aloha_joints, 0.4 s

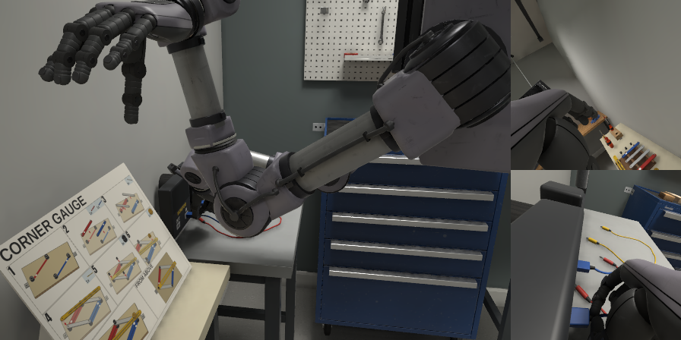R joints 33 -7 68 139 92 -74, 621 -216 43, 32 2 -95, -18 -98 -8, 0, tips 14 38 109, 21 50 110, 5 45 63, -12 42 56, -28 40 51. L joints 48 -5 117 -81 -107 19, 408 406 497, 12 51 -85, -6 -85 -52, 96, tips 15 12 123, 26 -105 124, 5 -106 125, -16 -106 122, -40 -102 103. Torso joints 527. Base. Camera 94 790 571, 32 -89 -32, -94 -33 0
[0.835, -0.080, 2.050, -1.412, -1.861, 0.338, 1.00, 0.015, 0.012, 0.123, 0.026, -0.105, 0.124, 0.005, -0.106, 0.125, -0.016, -0.106, 0.122, -0.040, -0.102, 0.103, 0.568, -0.117, 1.195, 2.421, 1.607, -1.297, 0.00, 0.014, 0.038, 0.109, 0.021, 0.050, 0.110, 0.005, 0.045, 0.063, -0.012, 0.042, 0.056, -0.028, 0.040, 0.051, 0.527, 0.000, 0.000, 0.000]

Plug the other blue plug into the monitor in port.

[0.836, -0.080, 2.050, -1.412, -1.861, 0.338, 1.00, 0.015, 0.012, 0.123, 0.026, -0.105, 0.124, 0.005, -0.106, 0.125, -0.016, -0.106, 0.122, -0.040, -0.102, 0.103, 0.565, -0.117, 1.201, 2.422, 1.607, -1.299, 0.04, 0.016, 0.032, 0.108, 0.022, 0.061, 0.109, 0.005, 0.043, 0.074, -0.012, 0.042, 0.065, -0.027, 0.038, 0.058, 0.527, 0.000, 0.000, 0.000]
